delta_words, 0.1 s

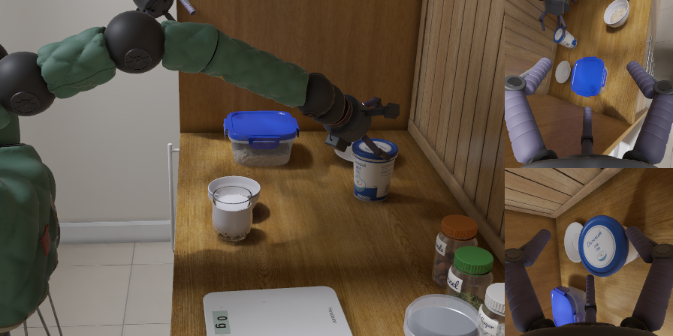R 261 580 1424, 59 57 57, 40 41 -82, 102. L -155 426 1657, 58 53 -62, -80 24 -55, 102. Camera 716, 1 42 91, 100 -2 0

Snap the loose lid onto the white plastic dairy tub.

R up 14 close 40 L right 0 tipaway 0
